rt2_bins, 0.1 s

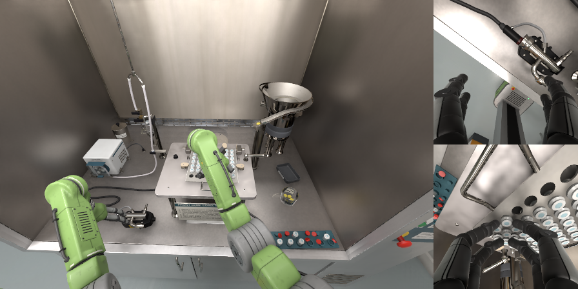R 602 -28 253, 30 -30 -91, 70 71 0, 20, tips 18 -18 147, 18 19 147, -18 11 145, -18 -11 145. L 407 434 143, 0 0 -100, 57 -82 0, 126, tips 18 74 147, 18 -74 147, -18 -74 147, -18 74 147. Base. Head 0 41. Camera 118 2 826, 75 0 -66, 0 -100 0

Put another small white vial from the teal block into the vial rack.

0 119 119 136 128 128 129 192 128 126 128 128 129 128 128 131 128 128 125 128 128 128 128 128 128 128 0 128 128 128 128 128 128 128 128 128 128 128 128 128 128 128 128 128
